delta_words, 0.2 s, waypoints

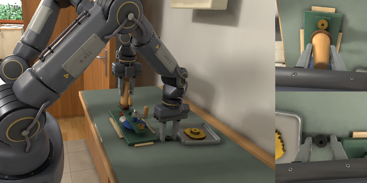R 130 421 756, 0 100 0, -92 0 -40, 37. L -32 317 920, 0 100 0, 94 0 34, 34. Base. Camera 1330, 2 32 95, 100 -5 0

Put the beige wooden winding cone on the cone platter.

R down 1 close 6 L down 1 tipaway 0 open 18 B501501500
